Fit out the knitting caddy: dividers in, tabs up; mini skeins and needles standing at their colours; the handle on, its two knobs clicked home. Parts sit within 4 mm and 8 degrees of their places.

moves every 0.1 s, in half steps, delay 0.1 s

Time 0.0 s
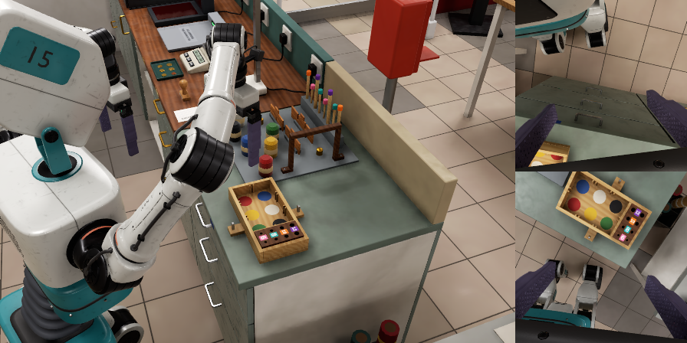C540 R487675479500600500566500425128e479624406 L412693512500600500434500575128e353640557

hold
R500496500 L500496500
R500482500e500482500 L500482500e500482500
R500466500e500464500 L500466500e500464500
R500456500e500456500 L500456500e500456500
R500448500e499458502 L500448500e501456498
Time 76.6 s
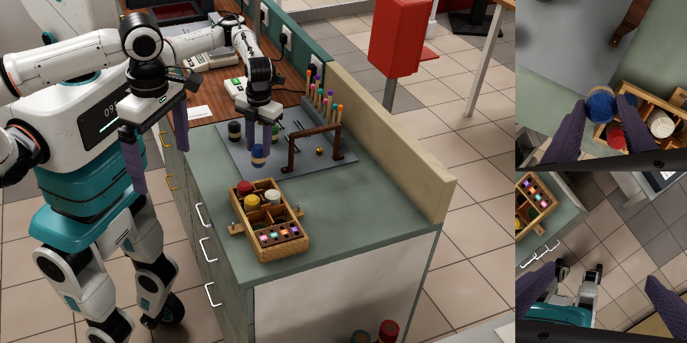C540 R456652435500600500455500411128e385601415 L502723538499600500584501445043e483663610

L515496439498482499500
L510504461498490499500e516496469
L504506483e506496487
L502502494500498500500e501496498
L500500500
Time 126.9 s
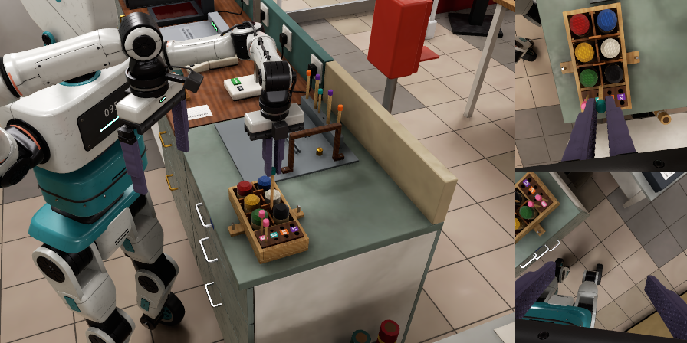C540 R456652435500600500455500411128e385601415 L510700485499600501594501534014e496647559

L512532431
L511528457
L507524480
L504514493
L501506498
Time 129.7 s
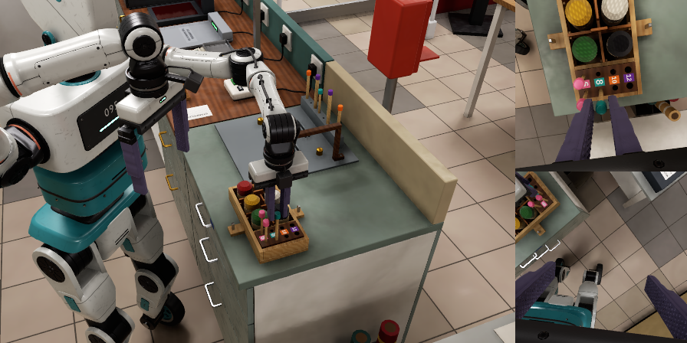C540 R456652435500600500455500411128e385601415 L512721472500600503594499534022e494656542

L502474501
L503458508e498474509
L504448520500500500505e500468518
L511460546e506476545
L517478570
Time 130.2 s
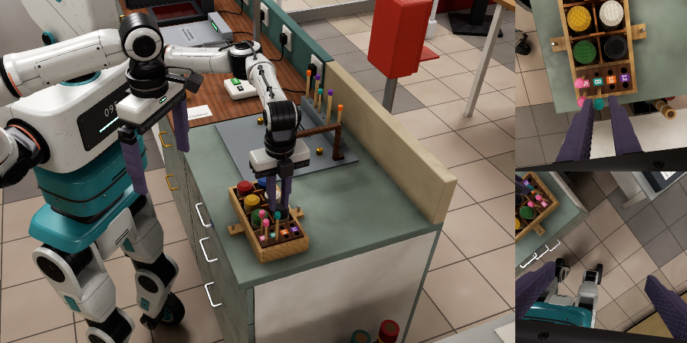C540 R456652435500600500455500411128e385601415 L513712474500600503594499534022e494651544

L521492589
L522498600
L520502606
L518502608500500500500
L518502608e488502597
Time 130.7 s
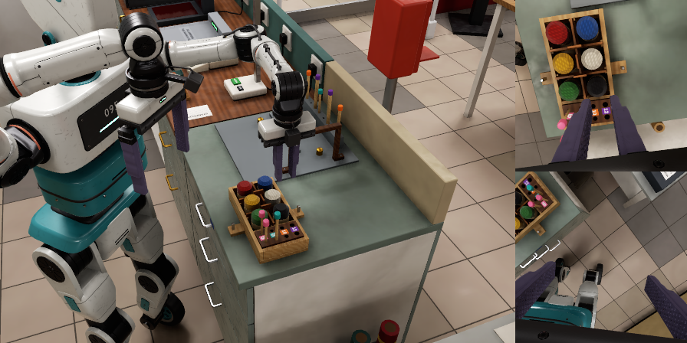C540 R456652435500600500455500411128e385601415 L518709498500600502594499534027e497651568

L518500605
L517500604
L517500606
L517500606499500502500
L517502606
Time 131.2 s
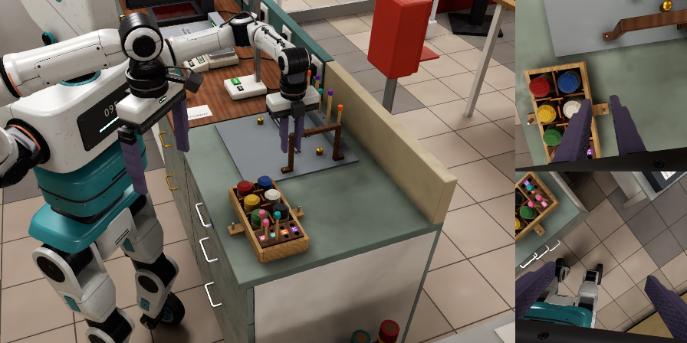C540 R456652435500600500455500411128e385601415 L523709528500600502594499534027e491654594

L518502608e462508570
L520500606e460506563
L518500605e460510556
L520502606e461510548
L524500605
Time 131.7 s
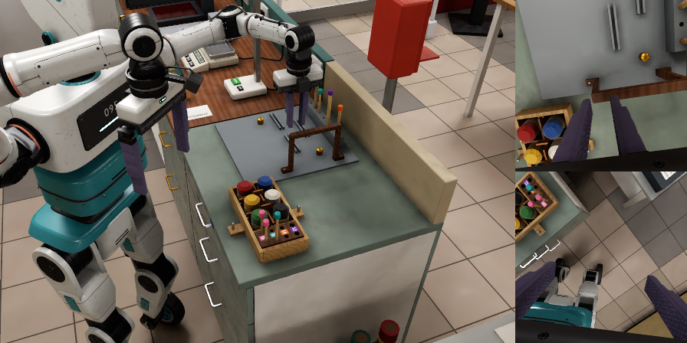C540 R456652435500600500455500411128e385601415 L528710558500600501594500534027e481657613

L525500603
L527500604
L530500604
L534500602500500500500
L539502599
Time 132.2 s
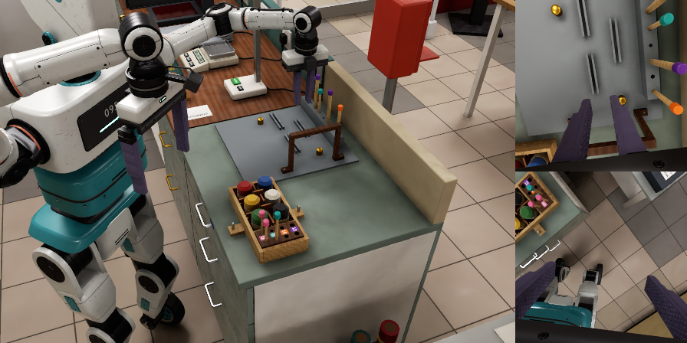C540 R456652435500600500455500411128e385602415 L536710587500600501594500534027e472659622

L546502597
L551502591
L551506575e522486474
L549510560
L538512538
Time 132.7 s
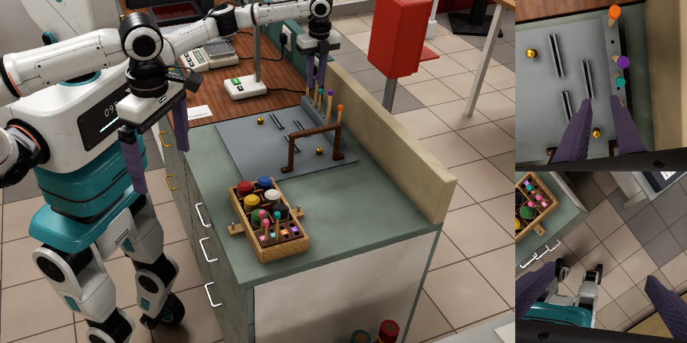C540 R456652435500600500455500411128e385601415 L548711612499600500594501534027e475658619

L523516519
L513510506
hold
hold
hold
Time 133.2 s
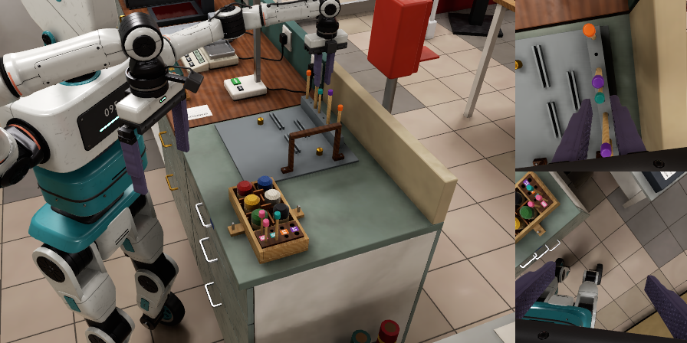C540 R456652435500600500455500411128e385601415 L554713618499600500594501534027e480657614

L499524502
L496546502498500499500
L496542502
L499524502
hold
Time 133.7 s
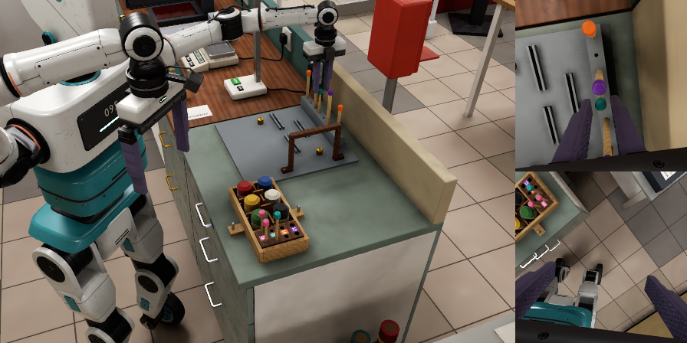C540 R456652435500600500455500411128e385601415 L553720619500600500594500534027e478660616

L501502498
L501500498500500500473
hold
hold
hold
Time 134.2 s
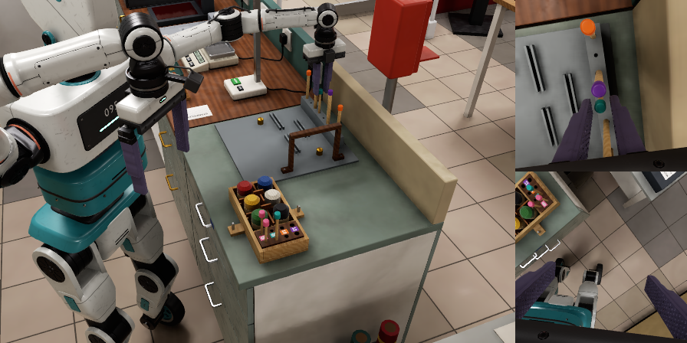C540 R456652435500600500455500411128e385601415 L553722618500600500594500534016e478660616

hold
hold
L500488500
L500472500
L500450500
L497432500
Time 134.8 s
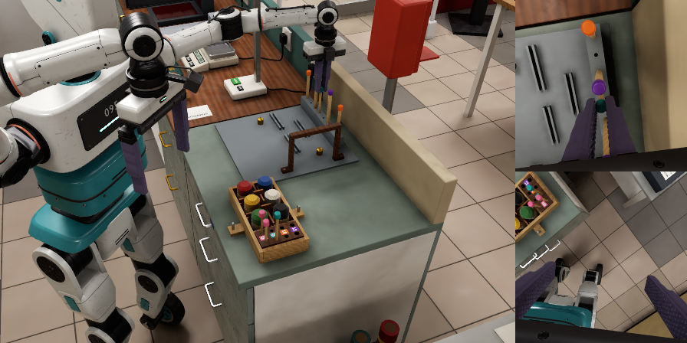C540 R456652435500600500455500411128e385601415 L553719618500600500594500534014e479660616

L489428491
L477438481
L459460462
L440482444
L433492427
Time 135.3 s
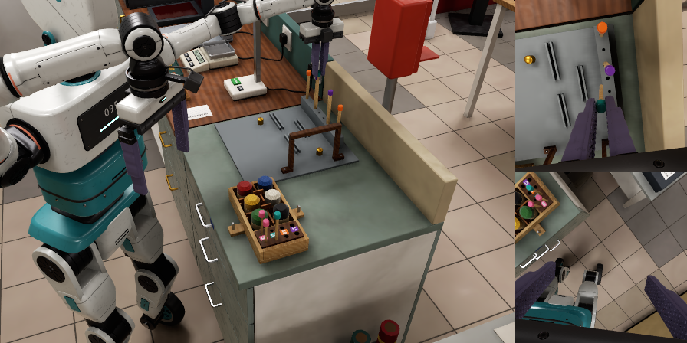C540 R456652435500600500455500411128e385601415 L548702614501600501594499534014e476656618

L431496418
L435498410
L439498406
L445498401e501490496
L449498399
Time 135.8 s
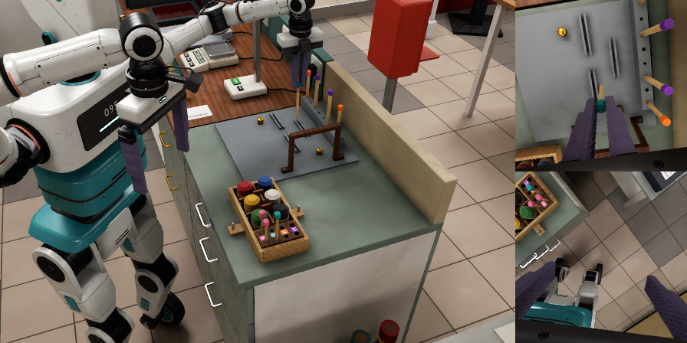C540 R456652435500600500455500411128e385601415 L530701591501600501594499534014e468659625

L455496396
L458498396
L463498395
L467496393
L470496390
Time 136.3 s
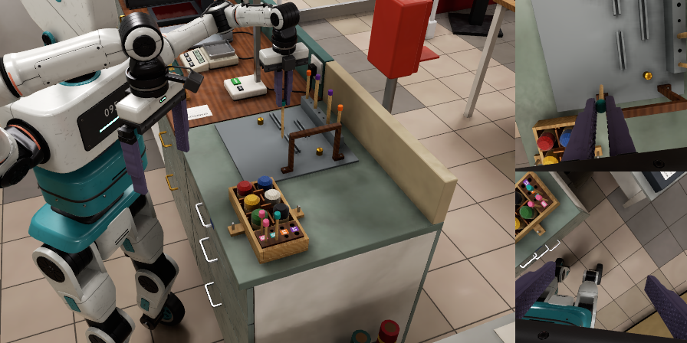C540 R456652435500600500455500411128e385601415 L518699563501600501594499534014e475656619

L473498393e544478443
L476498393e543474434
L480496391e542476426
L483498391e540482419
L487498392e535482416
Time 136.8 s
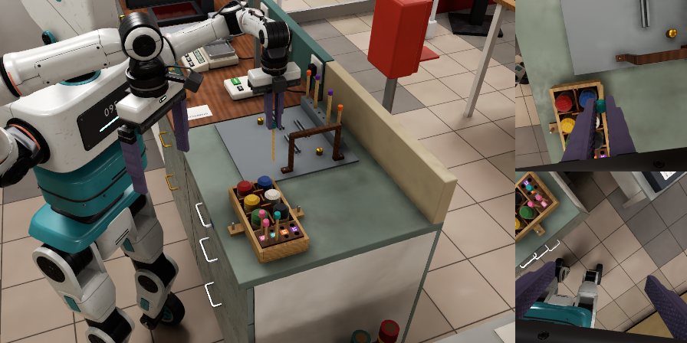C540 R456652435500600500455500411128e385601415 L511699533500600501594500534014e487650602

L490500392
L490500392
L494500393
L500500392
L503502395e503488400
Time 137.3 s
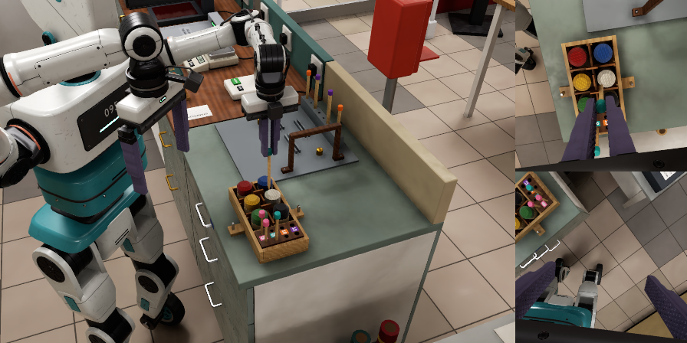C540 R456652435500600500455500411128e385601415 L508698503500600501594500534014e495646575

L506506403
L509522428
L511540454
L509540477
L505530491
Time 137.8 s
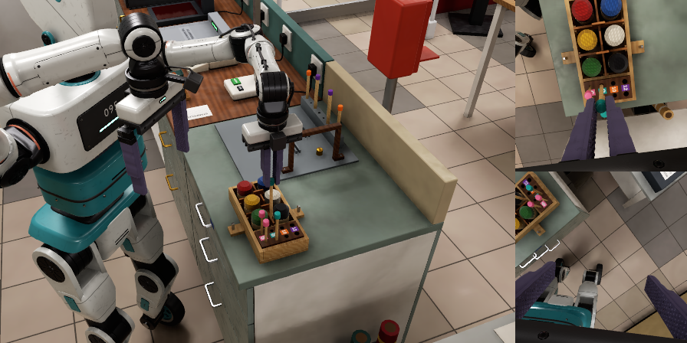C540 R456652435500600500455500411128e385601415 L509703480500600501594500534014e495646553

L500516497
hold
hold
hold
L502508501502500501500
L502516501503500503500
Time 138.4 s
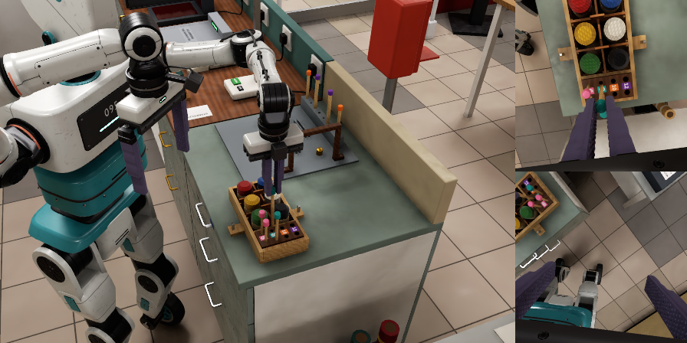C540 R456652435500600500455500411128e385601415 L510707479500600500594500534014e495648552

L500522500
L500526500
L500536500
L500542500e503516503
L499538502e502510504
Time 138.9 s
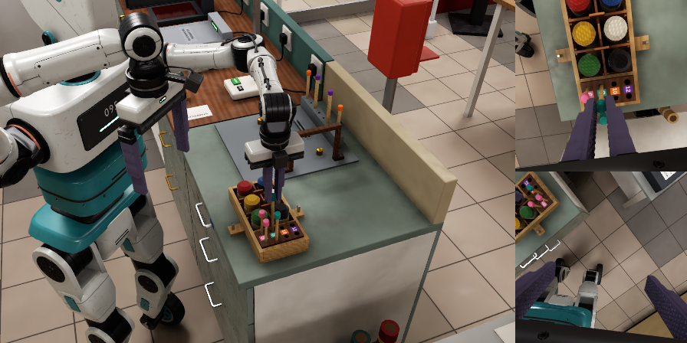C540 R456652435500600500455500411128e385601415 L510714479499600501594501534014e496652552

L500528500
L500514500
hold
hold
L500500500500500500510
L500500500500500500508
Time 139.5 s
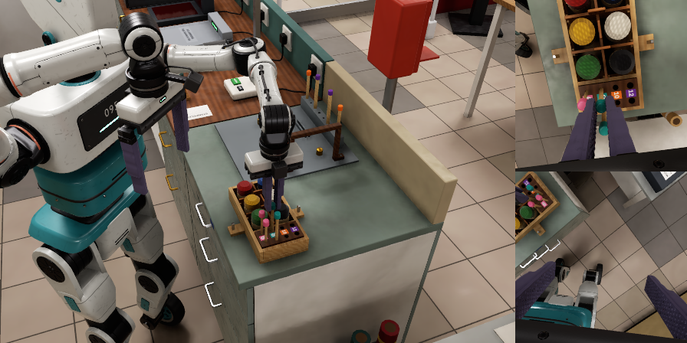C540 R456652435500600500455500411128e385602415 L510721479499600501594501534014e496654552

hold
hold
hold
hold
L500492500
L500480500
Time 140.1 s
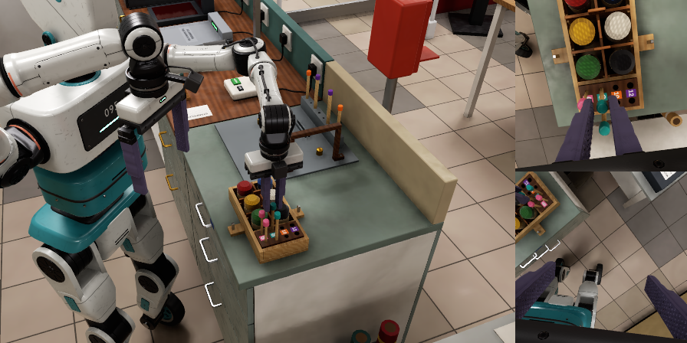C540 R456652435500600500455500411128e385602415 L510720479499600502594501534022e496654552

L503464505
L507450514500498500500
L517452533498496499505
L530470557496496499500
L540486579496496499500
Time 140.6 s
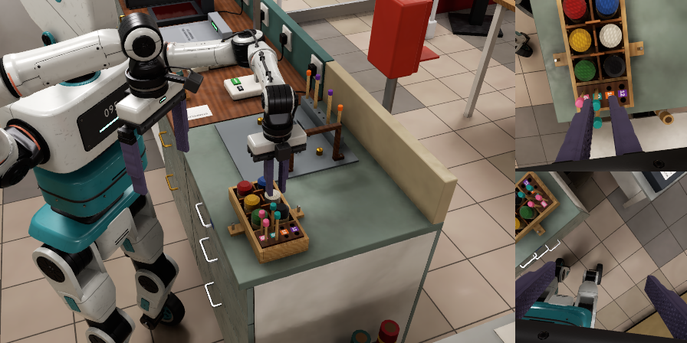C540 R456652435500600500455500411128e385602415 L512710484500600500593500536022e496650555

L547494590496494499500e500498584
L549496594496492499500e495498583
L550496595497494497500e490504583
L549498597497494497500
L549498597498492499500
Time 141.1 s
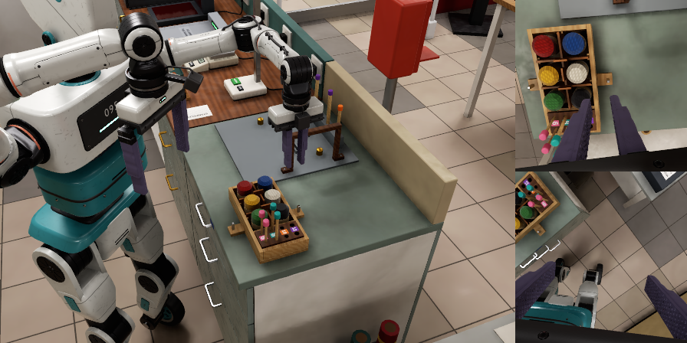C540 R456652435500600500455500411128e385601415 L526708510502600496591500541027e495650579

L550496595498492499500
L550496595497494497500
L550496595495494496500e476504559
L552496597497494497500e476500550
L550494595497492497500
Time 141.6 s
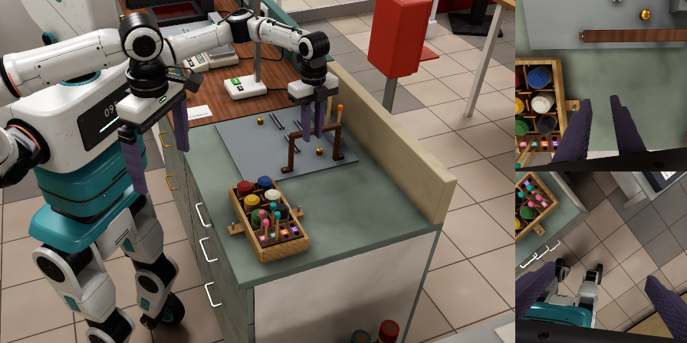C540 R456652435500600500455500411128e385602415 L540707537504600492588500547027e490653597

L549496597497492497500
L549496597497494497500
L550496595497494497500
L550496595497492497500
L550496595497492495500
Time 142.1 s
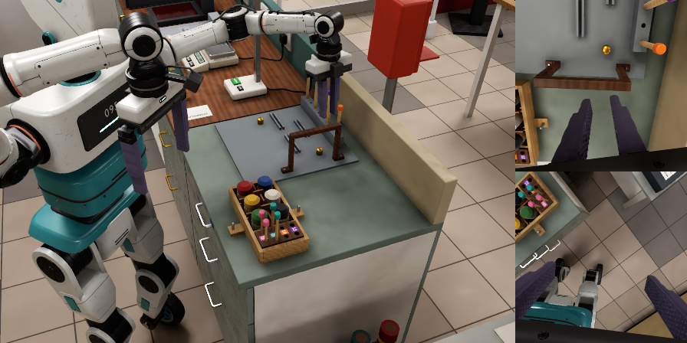C540 R456652435500600500455500411128e385602415 L554706564506599488585501553027e485655606

L547500590498494496500e499494502
L542504580498494496500
L533510560
L521516537500498497500
L511514518
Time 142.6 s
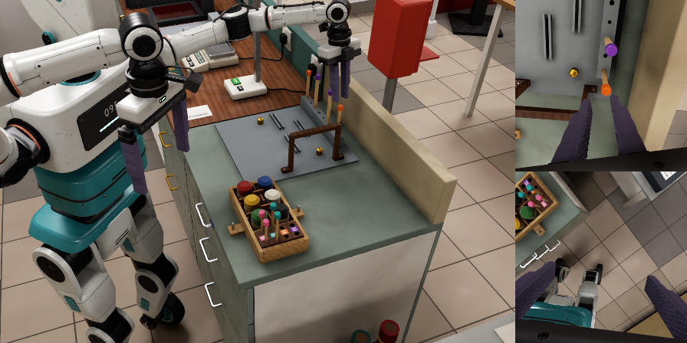C540 R456652435500600500455500411128e385601415 L564707585509599486582500557027e485655606

hold
hold
hold
L500524500
L499546502
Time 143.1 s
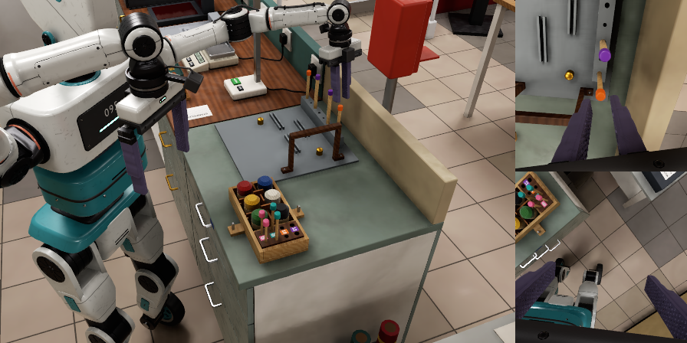C540 R456652435500600500455500411128e385601415 L565709586510598486582500557027e485656606

L499542502
L500524500
hold
L500502500
L500500500500498500473
